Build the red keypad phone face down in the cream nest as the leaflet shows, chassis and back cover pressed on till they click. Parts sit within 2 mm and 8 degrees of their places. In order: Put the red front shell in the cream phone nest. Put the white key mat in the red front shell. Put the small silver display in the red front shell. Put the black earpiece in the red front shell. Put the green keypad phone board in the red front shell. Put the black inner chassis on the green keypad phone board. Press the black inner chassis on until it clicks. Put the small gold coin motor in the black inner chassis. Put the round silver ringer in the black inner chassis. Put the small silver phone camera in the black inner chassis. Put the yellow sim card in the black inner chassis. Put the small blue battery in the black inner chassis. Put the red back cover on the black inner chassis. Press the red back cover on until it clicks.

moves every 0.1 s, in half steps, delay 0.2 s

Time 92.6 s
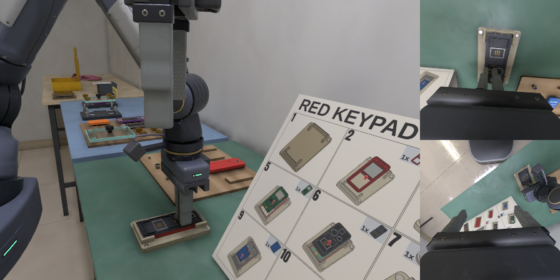C518 R490517320500600500500500600110e423447280 L489580369500600500454500589009e445459387

hold
L498494500
L500490498
L505492488
L508498481
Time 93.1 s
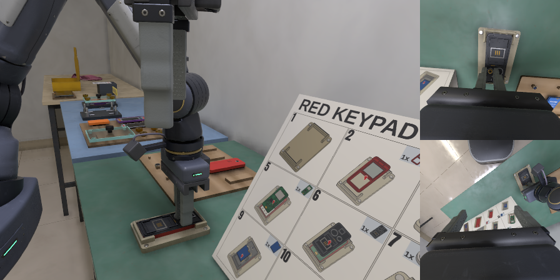C518 R490516320500600500500500600110e423447280 L489579369500600500454500589014e444459387

L505502484
L503504494
L500508500
L500512500
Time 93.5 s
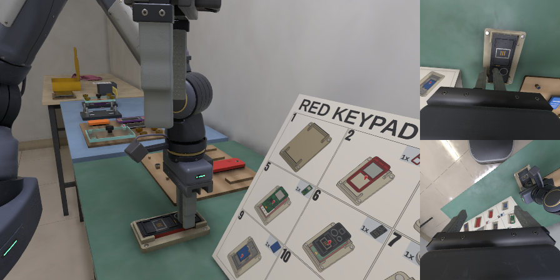C518 R490516320500600500500500600110e423447280 L490579366500600500453500589014e445459385

L500516500
L500520500
hold
hold
